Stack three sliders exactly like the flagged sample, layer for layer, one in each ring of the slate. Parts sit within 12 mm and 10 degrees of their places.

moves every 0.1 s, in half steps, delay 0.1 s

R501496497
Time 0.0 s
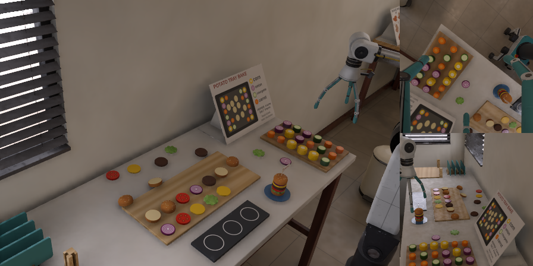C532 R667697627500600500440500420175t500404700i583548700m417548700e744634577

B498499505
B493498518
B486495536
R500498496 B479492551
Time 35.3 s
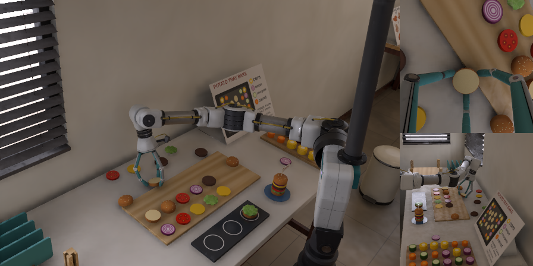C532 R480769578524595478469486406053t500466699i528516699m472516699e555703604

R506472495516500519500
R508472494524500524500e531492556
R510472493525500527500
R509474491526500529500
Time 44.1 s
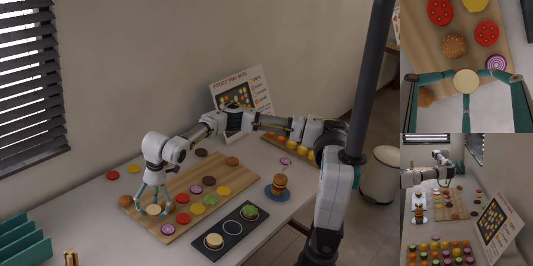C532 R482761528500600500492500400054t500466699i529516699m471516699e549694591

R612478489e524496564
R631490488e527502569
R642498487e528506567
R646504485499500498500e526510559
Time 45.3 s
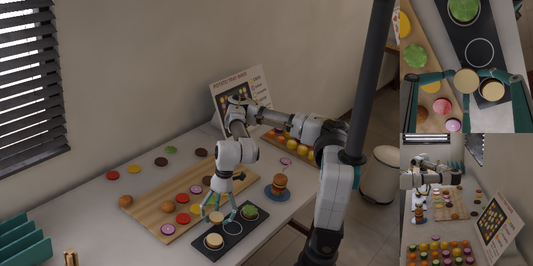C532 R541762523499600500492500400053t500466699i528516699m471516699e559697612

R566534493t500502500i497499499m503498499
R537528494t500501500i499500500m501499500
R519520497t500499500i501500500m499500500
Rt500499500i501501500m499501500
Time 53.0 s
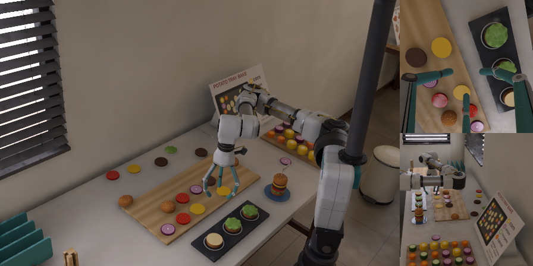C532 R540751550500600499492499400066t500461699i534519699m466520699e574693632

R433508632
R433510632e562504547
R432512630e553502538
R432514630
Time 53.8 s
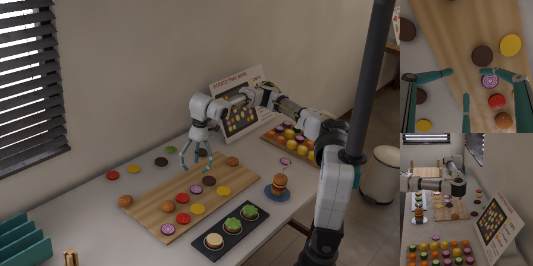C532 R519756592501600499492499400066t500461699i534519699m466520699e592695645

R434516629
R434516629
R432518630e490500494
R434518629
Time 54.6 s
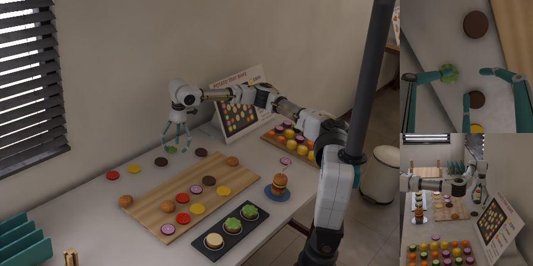C532 R498762633501600499492499400066t500461699i534519699m466520699e590696644

R476512549
R488506524
hold
hold
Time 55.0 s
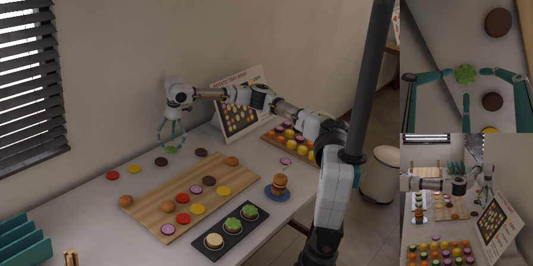C532 R493764641500600499492499400066t500461699i534519699m466520699e586697641

hold
hold
R503518496
R502536499
R502544499
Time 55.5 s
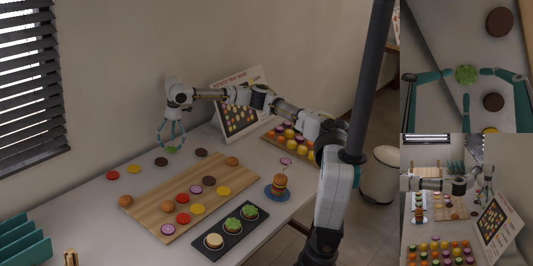C532 R493766642500600500492500400066t500461699i534519699m466520699e586697641

R502538499t500503500i498499500m502499500
R501520497t500508500i493496500m507496500
Rt500501500i499499500m502499500
Rt500503499i495497499m505497499
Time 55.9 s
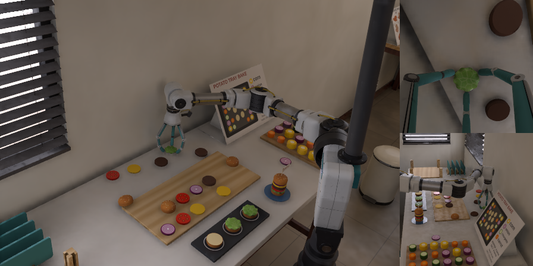C532 R493771642500600500492500400056t500466699i530517699m470518699e586700641

Rt500504499i495497499m505497499
hold
R503498496t500503500
R503492496
R503482496i496498500
R501464497e497482499
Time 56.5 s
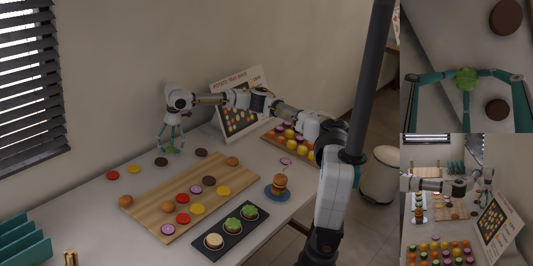C532 R493772642500600500492500400053t500467699i529516699m471516699e586701641

R501450497
R502456499
hold
R504488498
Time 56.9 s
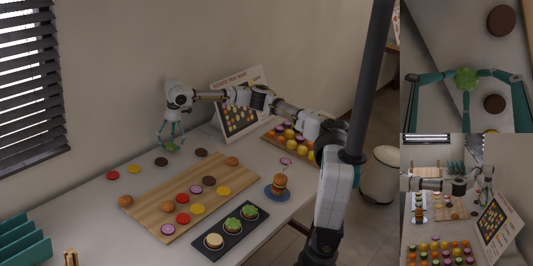C532 R493766642500600500492500400053t500467699i529516699m471516699e586697642

hold
hold
hold
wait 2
R509490473
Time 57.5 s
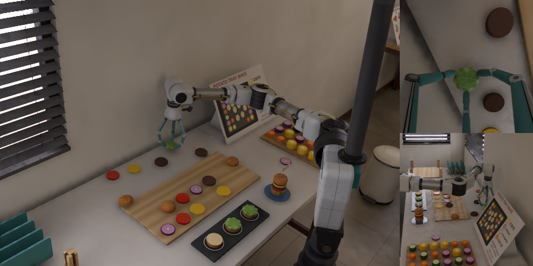C532 R493765642500600500492500400053t500467699i529516699m471516699e586697642

R517484446
R528480411
R537480384
R544482367e511500508
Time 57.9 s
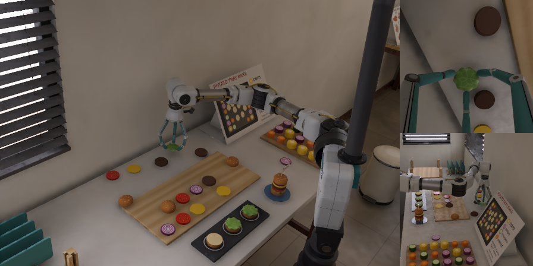C532 R496763633500600500492500400053t500467699i529516699m471516699e588697643

R546484359e506500503
R548486358e500498500
R546486359
R546488359
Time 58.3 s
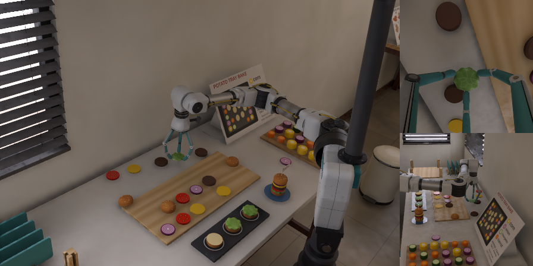C532 R502761612499600501492500400053t500467699i529516699m471516699e589697644

R546488359
R548488358
R547488356m504499500
R545488357e459498469
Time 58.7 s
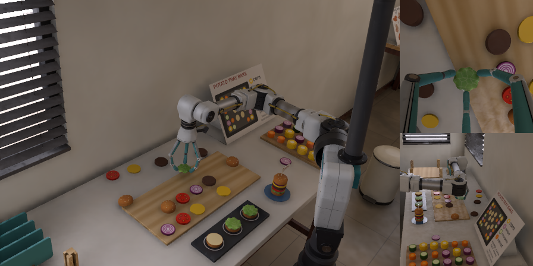C532 R509759590499600500492500400053t500467699i529516699m471516699e586697641

R545490357
R546490359
R548490358
R546490359
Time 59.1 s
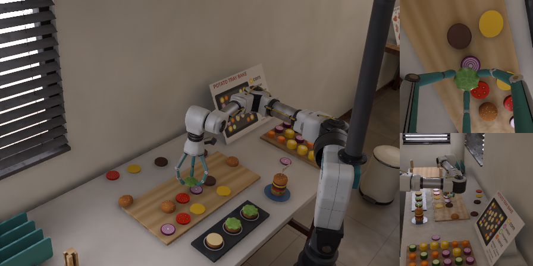C532 R516758568500600500492500400053t500467699i529516699m472517699e579697636

R546490359
R546492359
R547494356
R547496356e439496417
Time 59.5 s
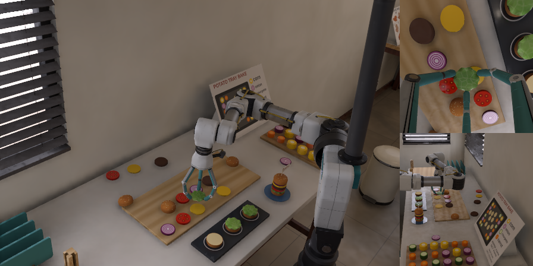C532 R523757546500600500492500400053t500467699i529516699m472517699e569697626

R547498356
R546502359
R547508361
R544514367
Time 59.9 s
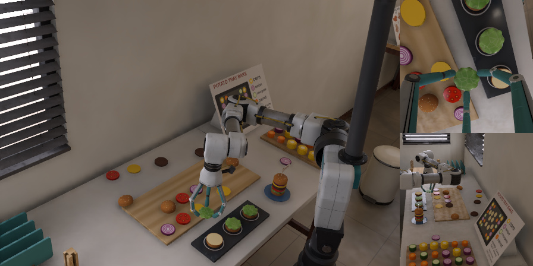C532 R530757524500600500492500400053t500467699i529516699m472517699e559697612

R541522380
R531530407
R521536437t500501500m503498499
R511530465i499500500m501499500
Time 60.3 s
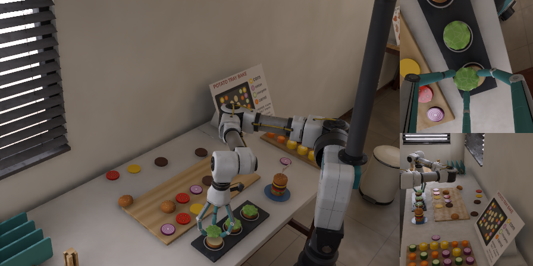C532 R536761506500600501492501400053t500467699i529516699m472517699e551698596

R507520483t500499500i501500500m499500500
R503510494t500499500i501501500m499501500
Rt500498500i502501500m498501500
Rt500497500i502501500m498502500
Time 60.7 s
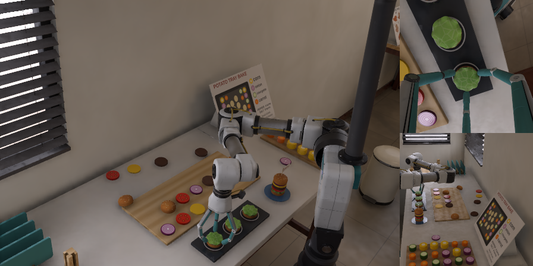C532 R537764503500600500492500400056t500466699i530517699m470517699e551701593

Rt500495500i504502500m496503500
Rm496502500
hold
Ri501501500
hold
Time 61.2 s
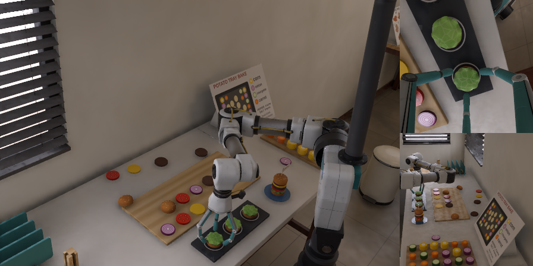C532 R537764503500600500492500400066t500461699i534519699m466520699e551701593

R499496498
R495476503
R484458513
R460450536
R436458558
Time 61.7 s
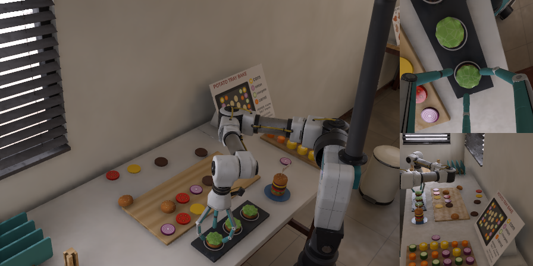C532 R535761504500600500492500400066t500461699i534520699m466520699e551700593

R416476577
R406494587
R406506587
R410514583
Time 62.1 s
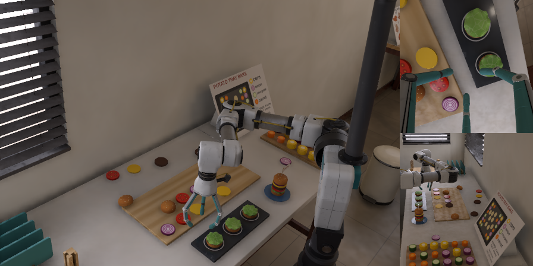C532 R523757516500600500492500400066t500461699i534520699m466520699e553697601

R425520568
R443524552
R466518531
R482510514
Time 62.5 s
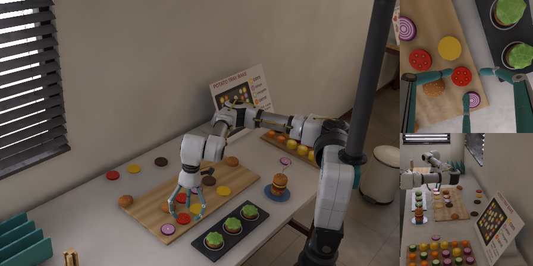C532 R511761527501600500492500400066t500461699i534520699m466520699e556699606

Re502498504
hold
hold
hold
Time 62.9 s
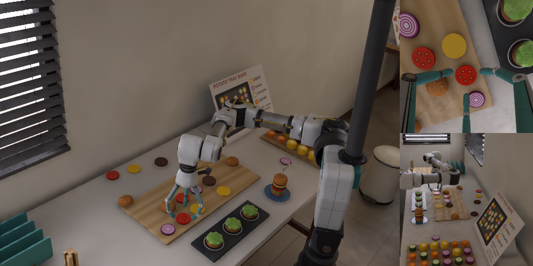C532 R509762528500600500492500400066t500461699i534520699m466520699e556699607

R502518499
R502536499
R504544498
R502538499t500502500i498499500m502499500
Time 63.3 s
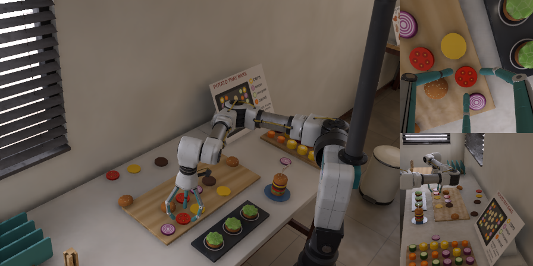C532 R509765528500600500492500400066t500461699i534520699m466520699e556700607

Rt500508500i493496500m507496500
Rt500512500i490494500m510494500
Rt500504499i495497499m505497499
Rt500502499i495497499m505497499
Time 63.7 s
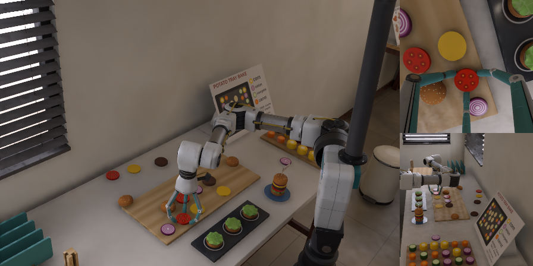C532 R509768528500600500492500400051t500469699i528516699m472517700e557702607

hold
R502498499t500503500i496498500
R502492499
R502482499
R501466497
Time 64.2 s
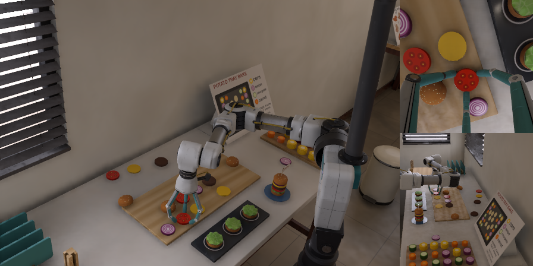C532 R510768529500600500492500400051t500469699i528516699m472516699e557702607

R501454497i496498499
R503460496
R503474496
hold
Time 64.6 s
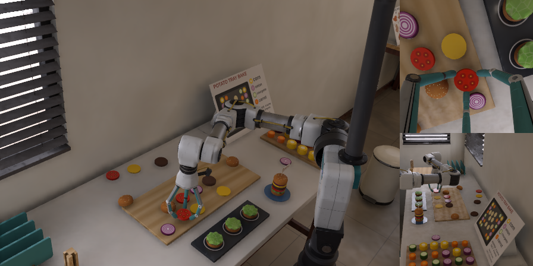C532 R509763528500600500492500400051t500469699i528516699m472516699e556700607

R501494497
hold
hold
R518496482
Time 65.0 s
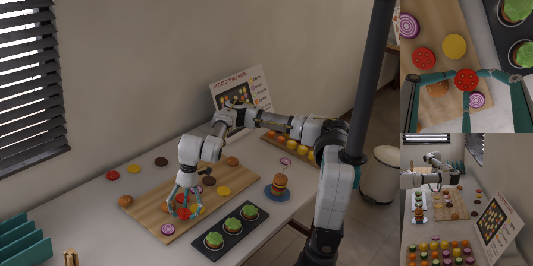C532 R510762528500600500492500400050t500469699i527516699m472516699e556699607

R538492465
R565486439e490492480
R582480424
R594478413
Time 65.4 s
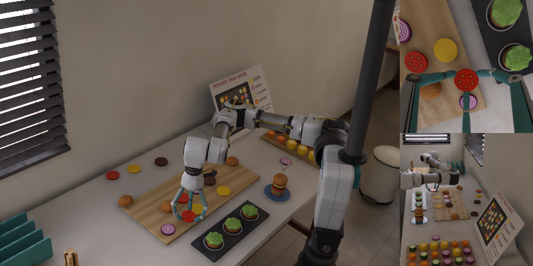C532 R515761523500600500492500400050t500469699i527516699m473516699e556699606

R598480411
R594488413
R586498422
R566514441i497497499m503498499
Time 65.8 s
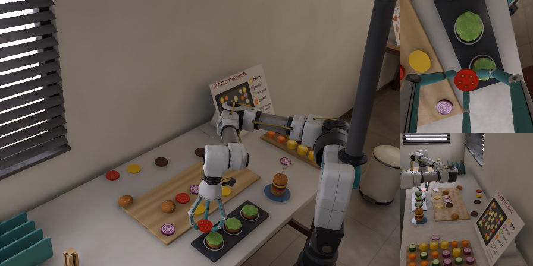C532 R530758509499600500492500400050t500469699i527516699m473516699e552697599

R545526461t500501500i498498500m502498500
R523526479i499500500m501499500
R511520490t500499500i500501500m500501500
Ri501501500m499501500
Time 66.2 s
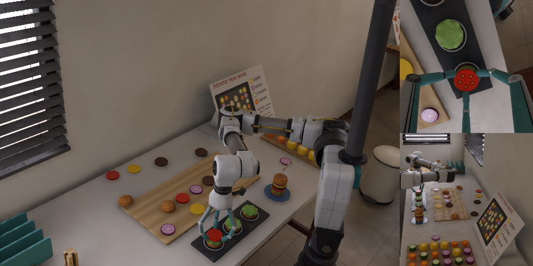C532 R537762503500600500492500400051t500468699i528516699m472516699e551699593

R503504496t500498500i502501500m498501500
Rt500497500i503502500m497501500
Rt500494500i505503500m495503500
hold
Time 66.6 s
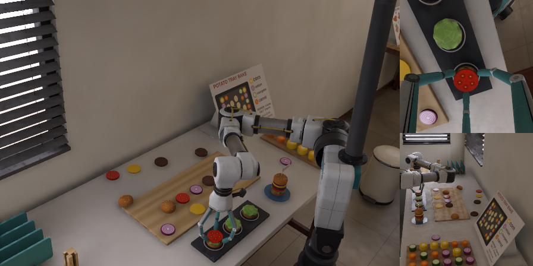C532 R537763503500600500492500400057t500465699i530517699m470517699e551700593

Ri503502500
hold
Rt500499500
R500494500
R497474504
R492452515500502500500
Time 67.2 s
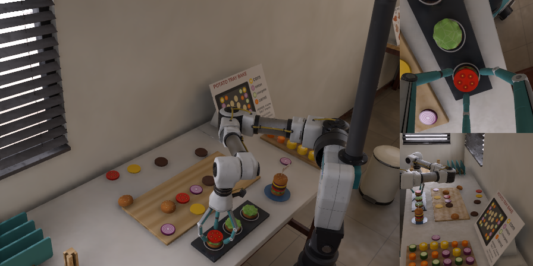C532 R537763503500600500492500400065t500461699i534520699m466519699e551700593

R476442544500510500500
R460446575500520500500
R444464601500526500500
R438484615500528500500
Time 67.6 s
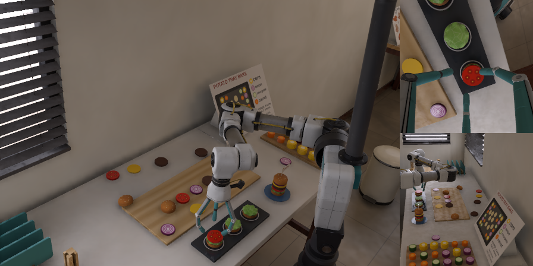C532 R534755509500600500488500401065t500461699i534520699m466519699e552696598

R435500622502528499500
R433510623503528501500
R433516623503528501500
R435520622501528502500
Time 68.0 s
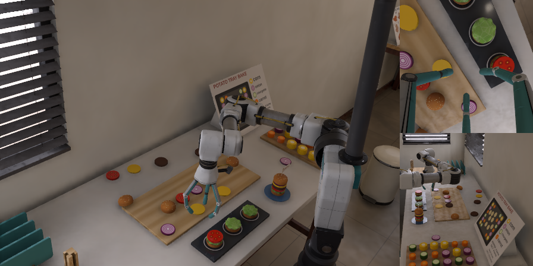C532 R524754527500600500473500404065t500461699i534520699m466519699e558696611

R437524618500528500500e544508563
R441526612500526500500
R449526594501524502500
R461524572503518501500
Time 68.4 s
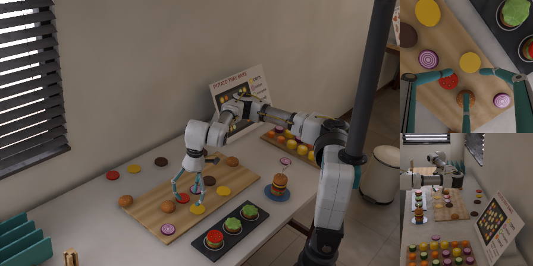C532 R514758546500600499459500409065t500461699i534520699m466519699e565698621

R476518544503512501500
hold
hold
hold
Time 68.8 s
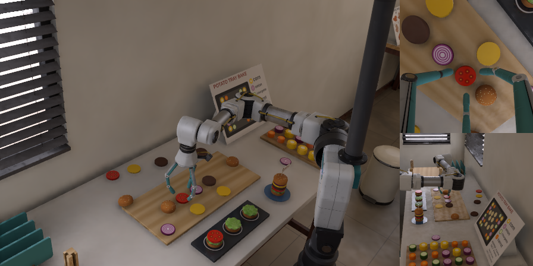C532 R508761556500600500451500413065t500461699i534520699m466519699e568699625

hold
R501518497
R501538497
R501546497
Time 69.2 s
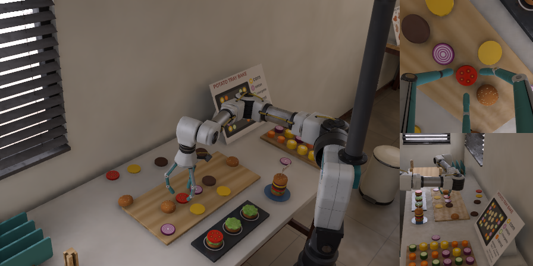C532 R508763556500600500451500413065t500461699i534520699m466519699e568699625

R501538497t500502500i498499500m502499500
Rt500508500i493496500m507496500
Rt500511500i490494500m510494500
Rt500503499i495497499m505497499
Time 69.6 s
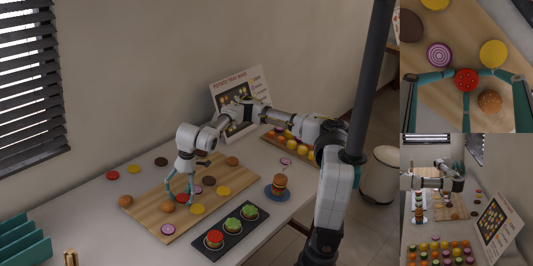C532 R508768556500600500451500413056t500466699i530518699m471517699e569703625

Rt500502499i495497499m504498499
hold
R502498499t500504500m504498500
R502492499500500500500t500503500
R502482499m504497499
R501466497
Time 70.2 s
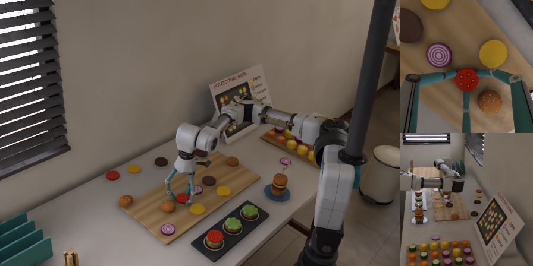C532 R508768556500600500451500413051t500468699i528516699m473516699e569703625

R501452497
R501458497
hold
hold
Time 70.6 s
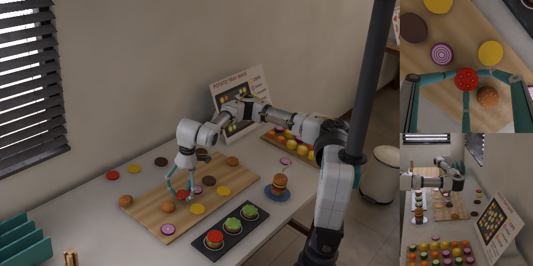C532 R508763556500600500451500413050t500468699i528516699m473515699e568700625

hold
hold
R520496483
R542494467
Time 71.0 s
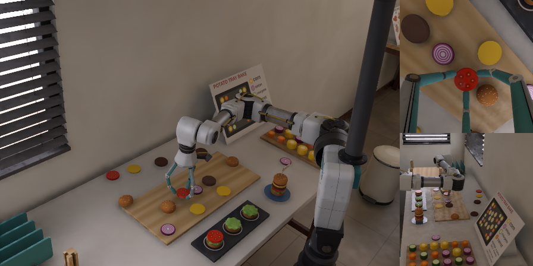C532 R508762556500600500451500413050t500468699i528516699m473515699e568700625

R568490449e502498504
R588488434e501496502
R599486426e495494496
R605484421
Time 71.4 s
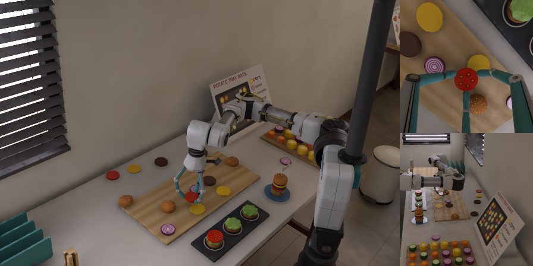C532 R518761549500600500451500413050t500468699i528516699m473515699e568699625

R609484419
R609486419
R610488421
R608490422
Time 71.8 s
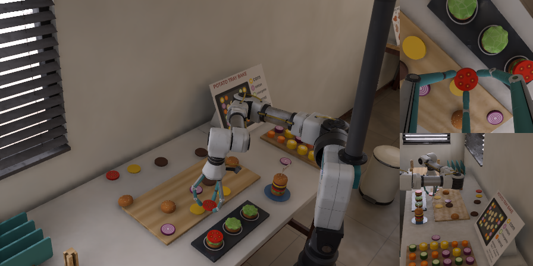C532 R535759536499600500451500413050t500468699i528516699m473515699e566699622

R603498424
R591506433
R568518449
R547526464i497498500m503499500
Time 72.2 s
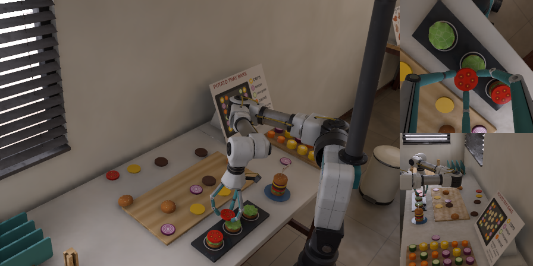C532 R550759525499600500451500413050t500468699i528516699m473515699e561699615

R526524480t500501500i499499500m501500500
R512518489t500499500i501500500m499500500
Rt500498500i501501500m499500500
Rt500498500i502501500m498501500
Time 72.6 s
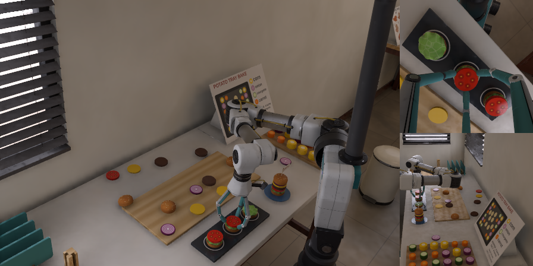C532 R555762522500600500451500413052t500468699i528516699m472515699e559702612

Rt500497500i502502500m498501500
Rt500495500i505503500m495503500
hold
Rt500497500m496503500
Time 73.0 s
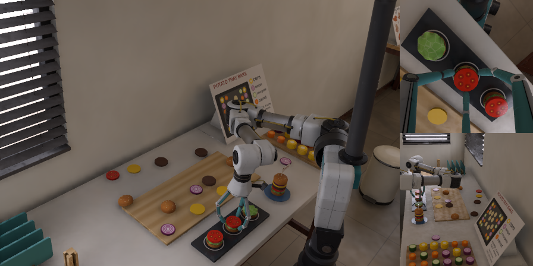C532 R555763522500600500451500413060t500463699i532518699m468517699e559702612

Ri501501500
hold
R502494499t500498500i502501500m498501500
R497472504
R491448514
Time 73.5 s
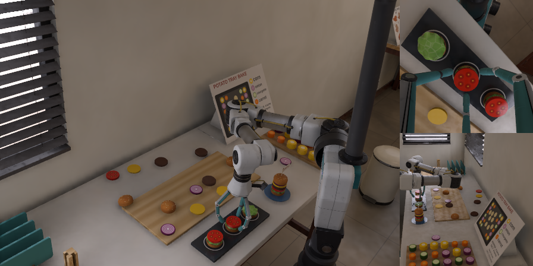C532 R555762522500600500451500413067t500460699i535520699m465520699e559702612

R470434538e520434544
R450432564e538420564
R432446590e553434581
R421464604
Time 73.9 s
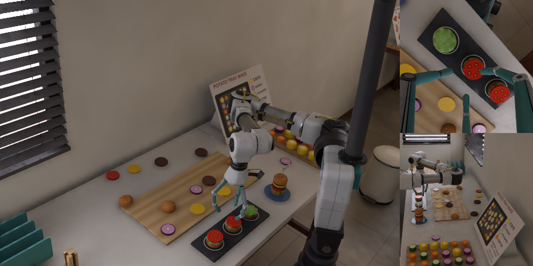C532 R550753529500600500451500413068t500460699i535520699m465520699e562694617

R417482609
R414494612
R414502612
R415510614
